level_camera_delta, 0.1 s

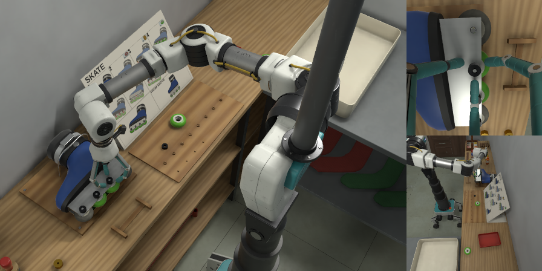R -236 1392 874, 0 100 0, 41 0 -91, 38, tips 0 -25 200, 22 12 199, -21 13 199. Base. Camera 1487, 3 80 60, 100 -4 0

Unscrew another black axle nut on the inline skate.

R500499500500503500499t500500500i500500500m500499500
